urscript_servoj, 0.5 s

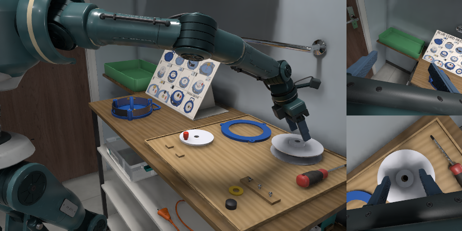R joints 35 88 -62 56 -96 44 40, 337 -800 83, 21 -42 -88, -89 -45 0, 62. L joints 30 82 -2 137 -111 56 36, 450 265 417, 87 -31 -38, -34 -94 -1, 110. Torso joints 383. Base. Camera -541 -697 459, 88 30 -38, 32 -95 0
servoj([0.6120, 1.5298, -1.0741, 0.9842, -1.6706, 0.7607, 0.6978]) # right
rq_move(112) # right
servoj([0.5149, 1.4230, -0.0340, 2.3930, -1.9441, 0.9825, 0.6275]) # left
rq_move(0) # left
set_torso([0.383])
set_base([0.000, 0.000, 0.0000])

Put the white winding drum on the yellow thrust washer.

servoj([0.5985, 1.4802, -1.0803, 0.9344, -1.6763, 0.7299, 0.6932]) # right
rq_move(130) # right
servoj([0.5094, 1.4252, -0.0288, 2.3936, -1.9432, 0.9804, 0.6281]) # left
set_base([0.000, 0.000, -0.0002])
